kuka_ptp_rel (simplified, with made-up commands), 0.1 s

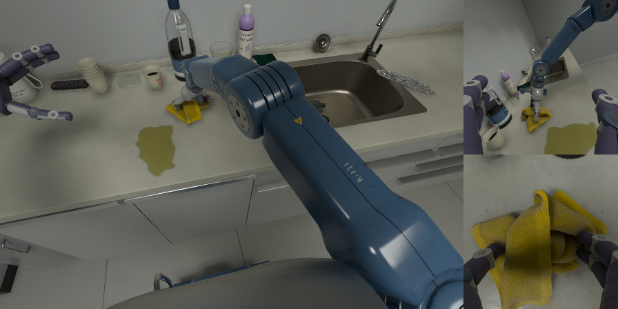R joints 108 -19 44 8 -32 87, 789 -9 880, 48 14 -86, 29 -96 0, 95, tips 0 -58 145, 12 54 147, -12 54 147. L joints 138 39 77 54 -88 -58, 601 260 1146, 17 -98 -6, -89 -13 -43, 126, tips 0 75 145, 12 -74 147, -12 -74 147. Torso joints 685. Camera 149 -16 1435, 56 -13 -82, -22 -98 0

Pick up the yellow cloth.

R: PTP_REL {A1 -0.11, A2 0.01, A3 -0.15, A4 -0.07, A5 -0.07, A6 0.05}
R: GRIP(86.7)
R: SET_index({index_x 0.0, index_y -1.5, index_z 0.0})
R: SET_middle({middle_x 0.0, middle_y -1.4, middle_z 0.0})
L: PTP_REL {A1 -0.04, A2 -0.02, A3 -0.05, A4 0.03, A5 -0.03, A6 0.01}
